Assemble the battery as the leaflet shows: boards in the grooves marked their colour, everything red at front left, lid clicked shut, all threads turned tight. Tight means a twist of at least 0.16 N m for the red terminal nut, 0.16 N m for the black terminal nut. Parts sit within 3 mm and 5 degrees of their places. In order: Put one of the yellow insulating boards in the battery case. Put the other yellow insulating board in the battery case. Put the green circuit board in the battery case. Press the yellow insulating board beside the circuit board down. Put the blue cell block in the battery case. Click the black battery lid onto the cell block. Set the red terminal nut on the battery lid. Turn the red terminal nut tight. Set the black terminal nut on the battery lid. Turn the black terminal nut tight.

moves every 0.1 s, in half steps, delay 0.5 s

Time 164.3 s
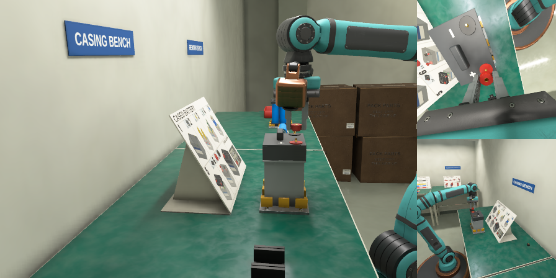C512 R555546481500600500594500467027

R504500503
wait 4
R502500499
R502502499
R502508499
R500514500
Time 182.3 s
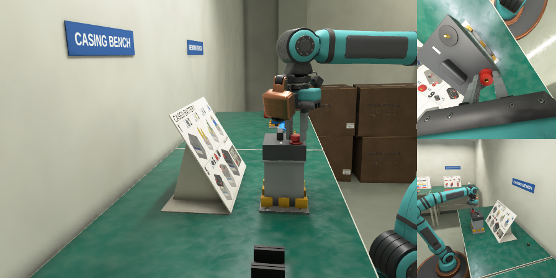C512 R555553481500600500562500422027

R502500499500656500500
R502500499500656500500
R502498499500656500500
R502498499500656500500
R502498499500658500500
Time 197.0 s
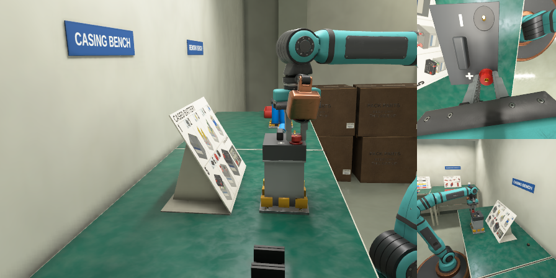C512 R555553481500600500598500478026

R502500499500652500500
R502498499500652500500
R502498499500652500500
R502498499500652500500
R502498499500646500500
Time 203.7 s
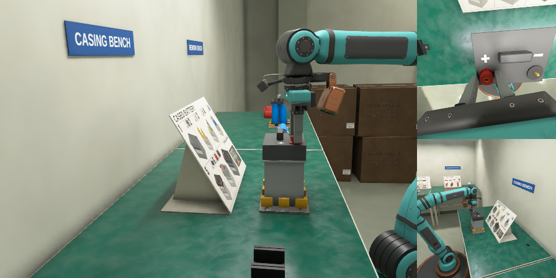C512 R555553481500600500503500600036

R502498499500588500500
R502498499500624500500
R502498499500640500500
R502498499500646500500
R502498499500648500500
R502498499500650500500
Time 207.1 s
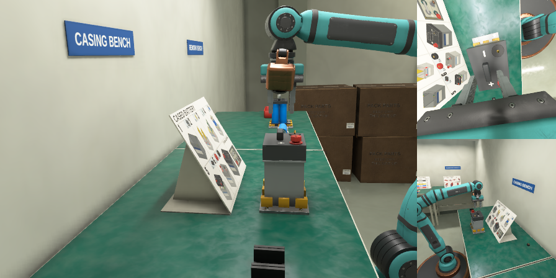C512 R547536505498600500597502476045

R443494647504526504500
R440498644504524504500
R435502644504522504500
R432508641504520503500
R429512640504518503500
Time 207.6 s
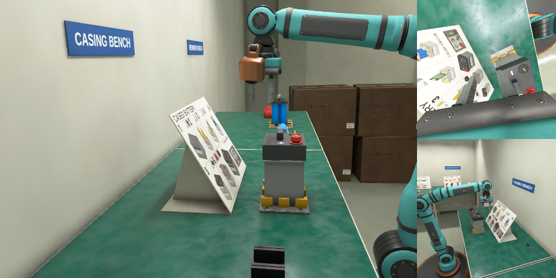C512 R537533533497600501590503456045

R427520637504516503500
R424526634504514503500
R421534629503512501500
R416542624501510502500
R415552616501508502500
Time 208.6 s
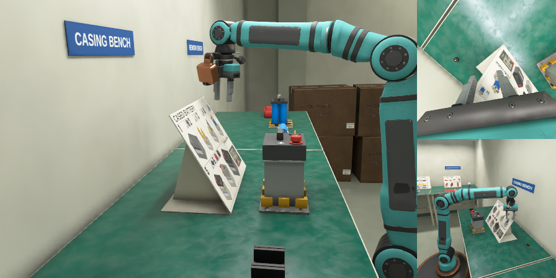C512 R510539586494600504576507436045

R428620549498480496500
R434626537497474495500
R442630527497470495500
R449626519497470495500
R461604511496474497500
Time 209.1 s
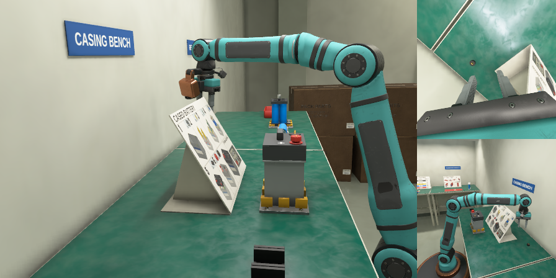C512 R493554604496600504577505437045

R474576506496480497500
R485544501
hold
hold
R501498497
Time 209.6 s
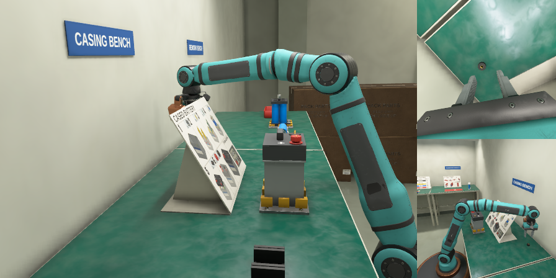C512 R481579611499600501587501451045

hold
hold
hold
hold
R501494497
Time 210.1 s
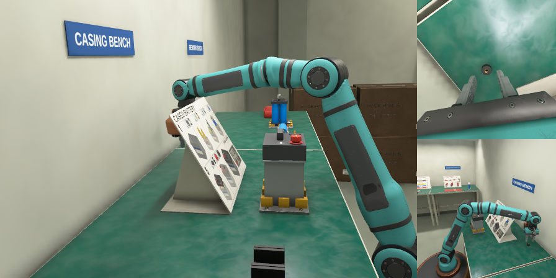C512 R478587612500600499590500457045

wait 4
R501514497
R501530497
R501542497
R501544497
R503540496
R501534497
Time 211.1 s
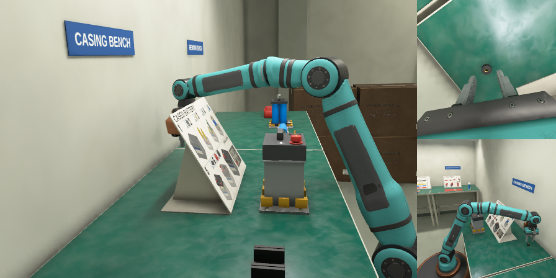C512 R478587612500600500590500457045

R501526497
R501518497
hold
R502502499
hold
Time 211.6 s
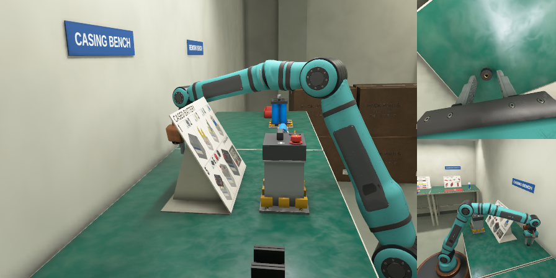C512 R478595612500600500590500457045

hold
hold
R501496497502500499460
R501496497502500499460
R501496497500500500460
R501498497500500500473
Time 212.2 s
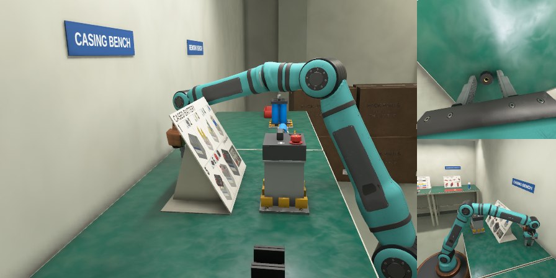C512 R478598612500600499590500457045

hold
hold
hold
hold
hold
R501482497
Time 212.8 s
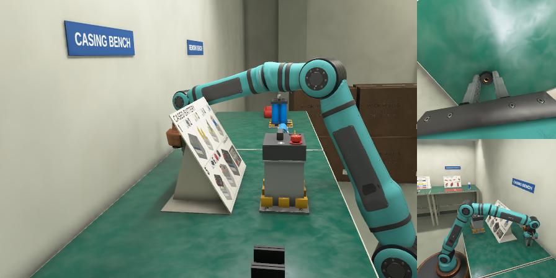C512 R478598612500600500590500457027

R503464496
R506432495
R512404492501504502500
R524380486500508500500
R534364479500512500500
R545360473500516500500
R552358470500516500500
R560362463500516500500
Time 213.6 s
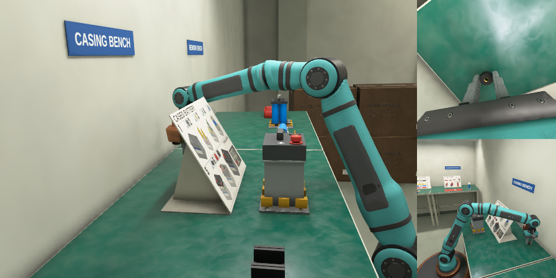C512 R478591611500600500590500457027

R568368457500514500500
R581382447
R591398435
R601422421
R607440409500498500500
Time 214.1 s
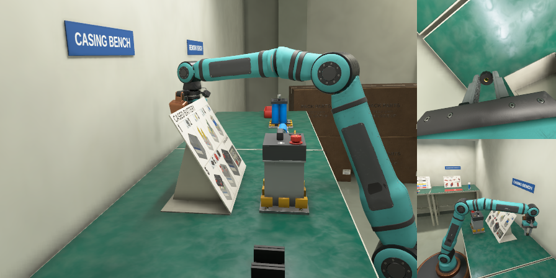C512 R486565607500600500586500448027

R608460399500496500500
R607474391500494500500
R601484385499492498500
R599492380499492498500
R595494377499492498500
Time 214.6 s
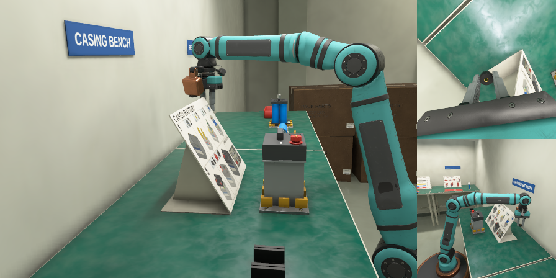C512 R503546595500600500584500445027

R594496375500492500500
R591496372500492500500
R588498371500492500500
R584498369
R581496366497494499500
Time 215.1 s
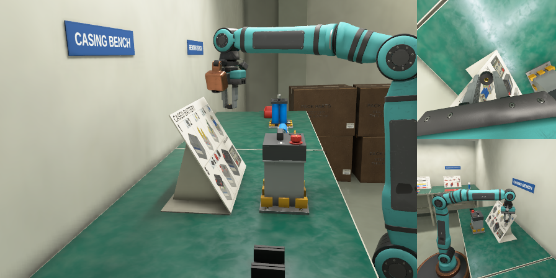C512 R523543574500600500586500449027

R575494364
R573494363497496499500
R570492362498496501500
R567492362498496501500
R566492362498496501500
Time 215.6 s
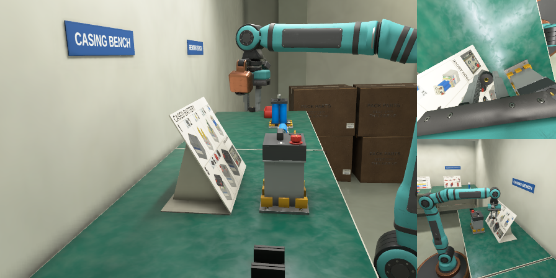C512 R539543549500600501588501453027

R563494370
R552500389
R542506414497498499500
R526514445
R514518471
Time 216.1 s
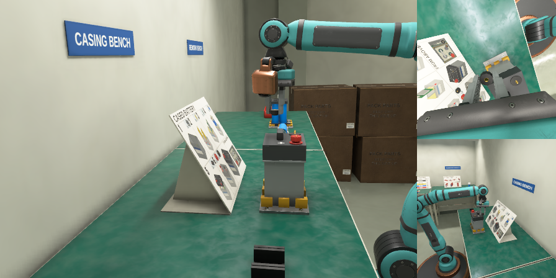C512 R553542523500600501590500456027

R505518488
R503514496
hold
hold
hold
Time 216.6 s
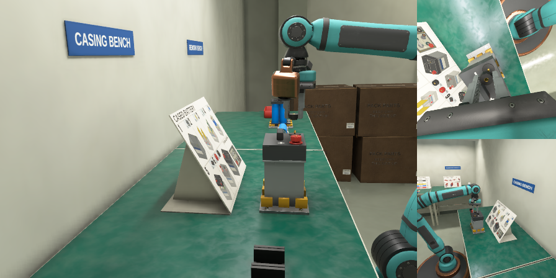C512 R560544507500600500590500457027

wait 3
R500500500
hold
hold
R501502502
R503504501
R503510501
R502514499
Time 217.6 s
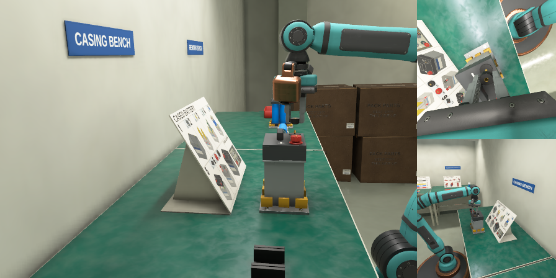C512 R560546506500600500590500457027

R502518499
R502518499
R502518499
R502516499
R502514499
R502512499
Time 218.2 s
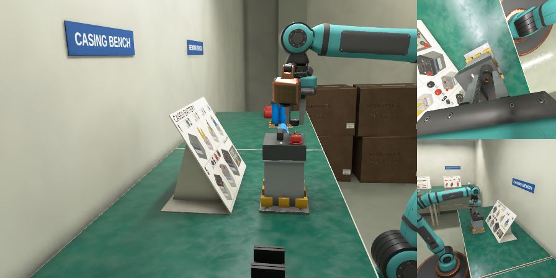C512 R560548506500600500590500457027

R502508499
R502506499
hold
hold
R500504500500546500500
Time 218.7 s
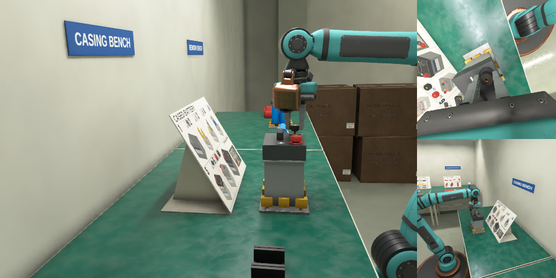C512 R560551506500600500590500457027

R500504500500592500500
R500504500500634500500
R502504499501650502500
R502504499501656502500
R502504499500658500500
R502504499500658500500
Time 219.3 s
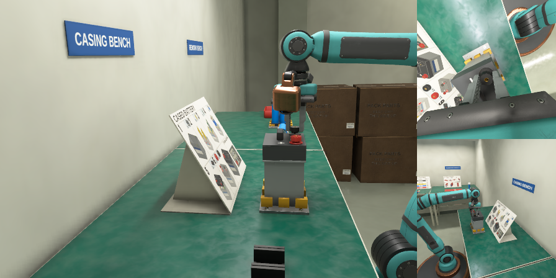C512 R561552506500600500586500449027

R502504499500658500500
R502504499500658500500
R502504499500658500500
R502504499500658500500
R502504499500658500500
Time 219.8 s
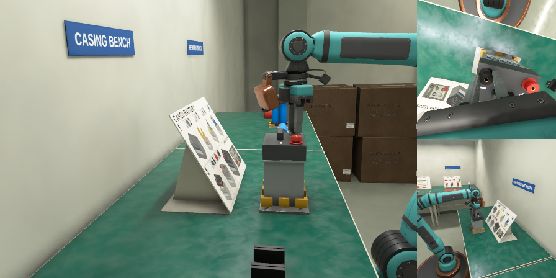C512 R560552506500600500506500400027

R502504499500658500500
R502504499500658500500
R502504499500658500500
R502504499500658500500
R502504499500658500500
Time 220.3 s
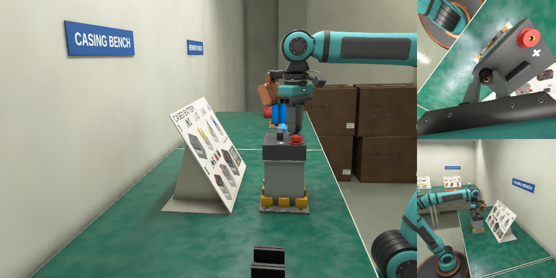C512 R560552507500600500416500445027

R502504499500658500500
R500504500500658500500
R500504500498650501500
R500504500498610501500
R500504500498566501500
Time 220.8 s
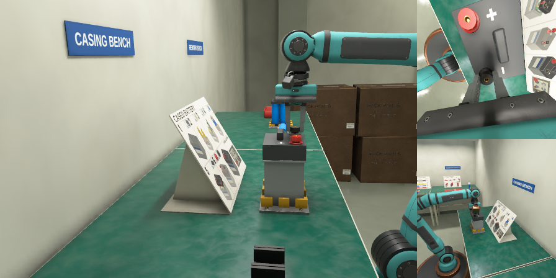C512 R561552507500600500411499545027

hold
hold
hold
hold
R500502500500500500510
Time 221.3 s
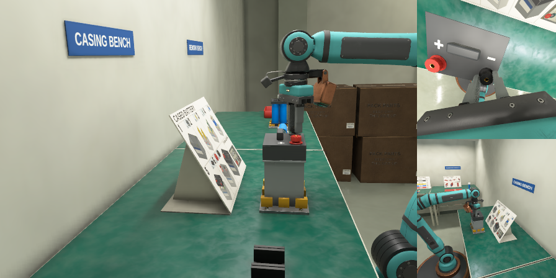C512 R561552506500600500483500599027

R500502500500500500509
hold
R502500499
R502498499500492500500
R502498499500454500500
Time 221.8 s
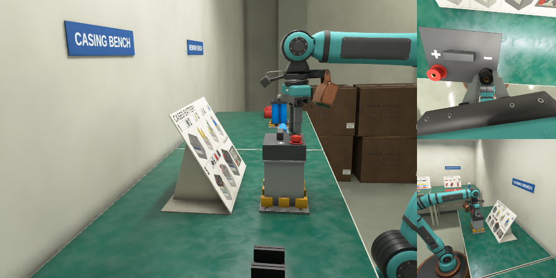C512 R561552506500600500490500600027

R502498499500408500500
R502498499500370500500
R502498499500352500500
R502498499500346500500
R502498499500344500500
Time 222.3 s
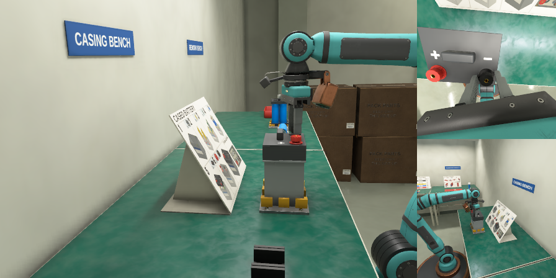C512 R560553507500600500489500599036

R502498499500344500500
R502498499501344502500
R502498499501344502500
R502498499501344502500
R503498501500344500500
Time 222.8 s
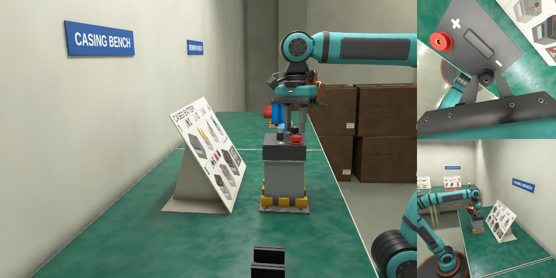C512 R560553506500600500418500557036

R501498502500344500500
R500498500500344500500
R500498500500344500500
R502496499500342500500
R502496499500342500500
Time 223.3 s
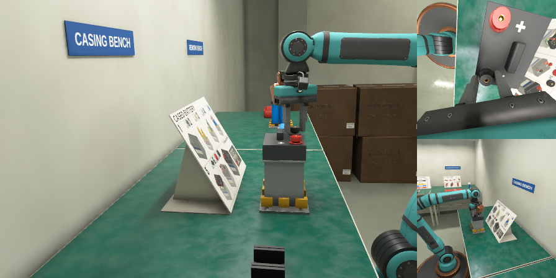C512 R561553506500600500409500458036

R502498499498342501500
R502498499498344501500
R502498499498344501500
R502498499500344500500
R503498501500344500500
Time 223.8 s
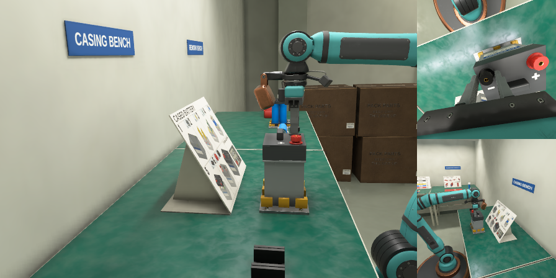C512 R560552506500600500491501400036

R503498501500344500500
R503498501500344500500
R502498499500344500500
R500500500500344500500
R500500500500344500500
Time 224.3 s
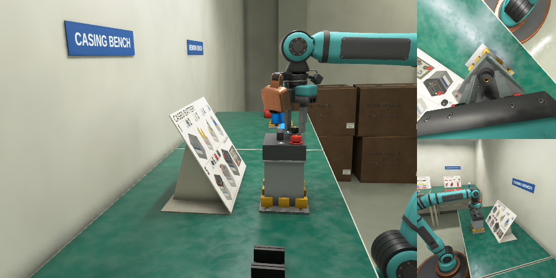C512 R560552506500600500582500443036

R500500500502344499500
R502498499502352499500
R502498499502390499500
R502498499500434500500
hold
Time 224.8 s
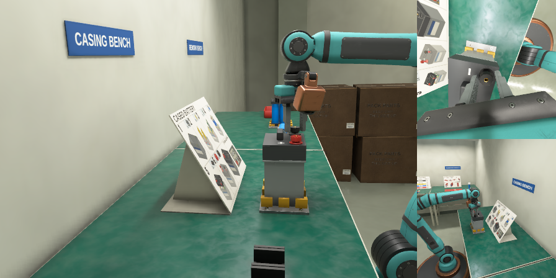C512 R561552506500600500591500542036

R502498499500492500464
hold
hold
hold
R502498499500508500500
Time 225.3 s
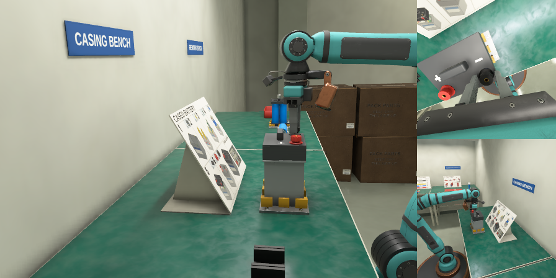C512 R560552506500600500535500594036

R502498499500546500500
R502498499500592500500
R502498499500630500500
R502498499500648500500
R502498499500654500500
R502498499500656500500
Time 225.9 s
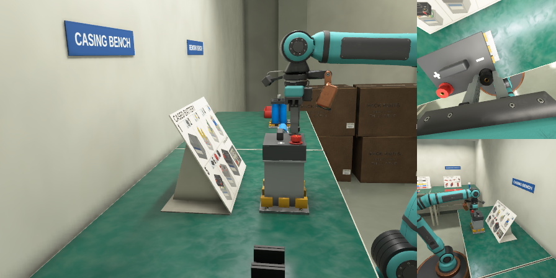C512 R560552506500600500535500594027

R502498499500656500500
R502498499500656500500
R502498499500656500500
R502498499500656500500
R502498499500658500500
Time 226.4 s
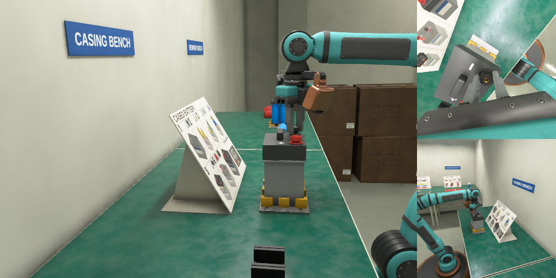C512 R561552507500600500594500535027

R502498499500658500500
R502498499500658500500
R500498500500656500500
R500498500500656500500
R500498500501656502500
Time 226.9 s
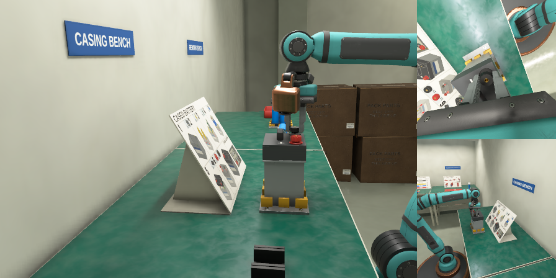C512 R561552507500600500578500437027

R500498500501656502500
R500498500501656502500
R500498500500656500500
R500498500500656500500
R500498500500656500500
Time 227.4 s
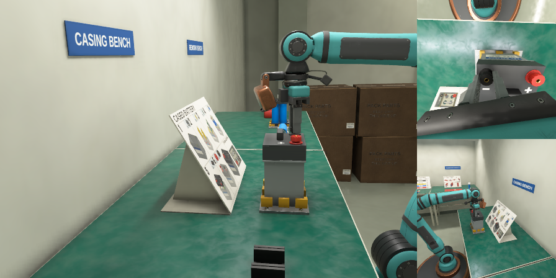C512 R561552506501600500484500401027

R500498500500656500500
R502498499500658500500
R502498499500658500500
R502498499500658500500
R502498499500656500500
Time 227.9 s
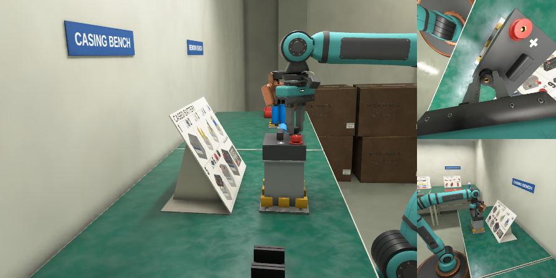C512 R561553506500600500407500464027

R502498499500656500500
R502498499500648500500
R502498499500610500500
R502498499500564500500
hold
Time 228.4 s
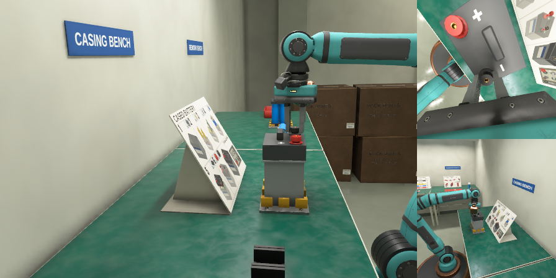C512 R561553506500600500422500563027

hold
hold
hold
R502498499500500500510
R502498499500500500509
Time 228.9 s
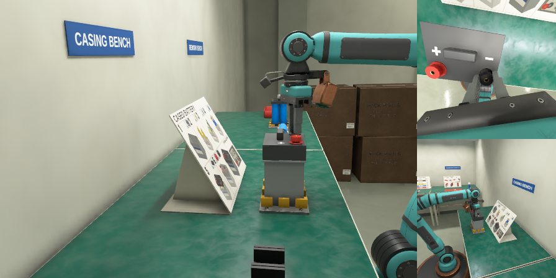C512 R560553506500600500488500599027

hold
hold
R500498500500494500500
R500498500500454500500
R500498500500410500500
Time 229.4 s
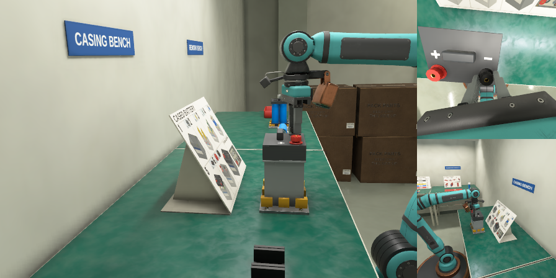C512 R561553506500600500490500599036

R502498499500370500500
R503498501500352500500
R503498501500346500500
R502498499501344502500
R502500499501344502500
R502500499501344502500
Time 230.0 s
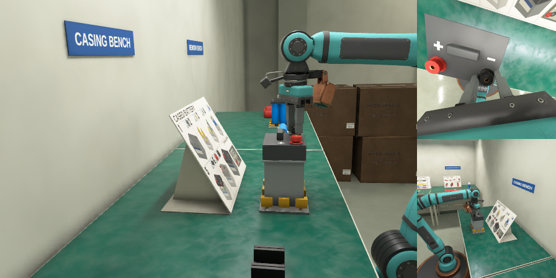C512 R560552506500600500456500590036

R502500499500344500500
R502498499500344500500
R502498499500344500500
R502498499501342502500
R502498499501342502500
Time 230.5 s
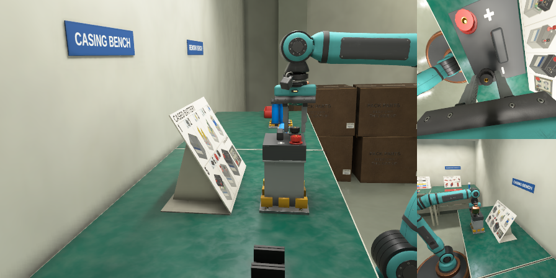C512 R560553506500600500400500508036

R502498499500344500500
R503498501500344500500
R501498502500344500500
R500498500500344500500
R500498500500344500500
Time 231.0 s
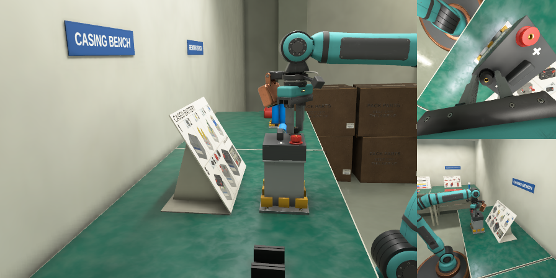C512 R560553506500600500443500418036

R502498499500344500500
R502498499500344500500
R502498499500344500500
R502498499499344498500
R502500499499344498500
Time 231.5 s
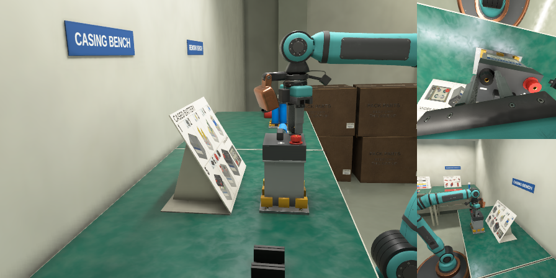C512 R560552506500600501542501409036

R502500499499344498500
R500500500500342500500
R500498500500342500500
R501498502500344500500
R503498501500352500500
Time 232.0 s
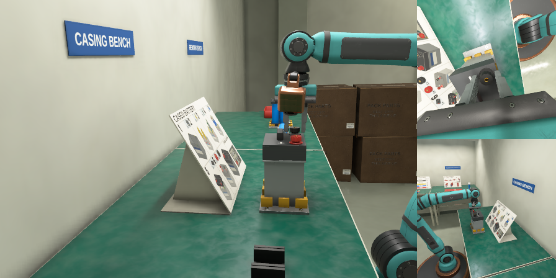C512 R561552506500600500600500491036

R502498499500390500500
R502498499
hold
R502498499502492499464
hold
